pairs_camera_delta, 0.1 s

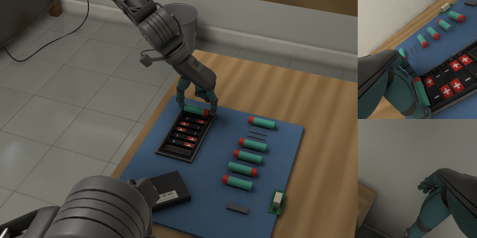R 40 254 500, 1 75 66, 93 23 -28, 96, tips 15 -12 123, 21 106 124, 4 106 125, -13 107 122. L 47 -29 1237, 1 75 66, -93 -23 28, 45, tips 15 -5 125, 15 -85 125, 6 -45 63, -11 -42 56. Camera 830, -1 -75 -66

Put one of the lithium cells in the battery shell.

L: position x=+0 y=+0 z=+0 grip=+11 thumb thumb_x=+0 thumb_y=+6 thumb_z=+0 index index_x=+0 index_y=-9 index_z=+0 middle middle_x=+0 middle_y=+0 middle_z=+6 ring ring_x=+0 ring_y=+1 ring_z=+5
